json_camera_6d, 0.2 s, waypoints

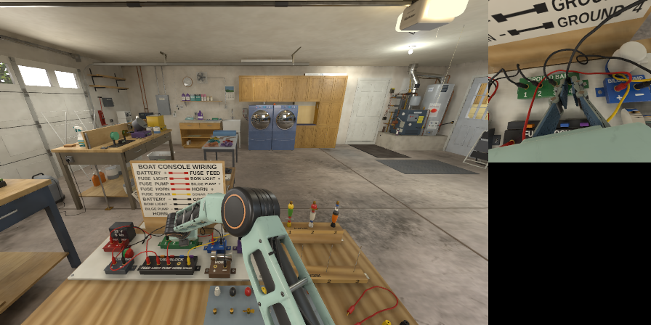R -250 353 822, -8 52 85, 99 -5 13, 11. Base. Camera 681, 0 -94 -34
{"arm": {"position": [-0.250, 0.353, 0.822], "rotation": [-0.114, -0.853, 0.509, 0.990, -0.054, 0.130], "gripper": 0.011}, "base": [0.000, 0.000, 0.000]}

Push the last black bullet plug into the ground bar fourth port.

{"arm": {"position": [-0.250, 0.353, 0.821], "rotation": [-0.113, -0.850, 0.515, 0.990, -0.053, 0.130], "gripper": 0.000}, "base": [0.000, 0.000, 0.000]}
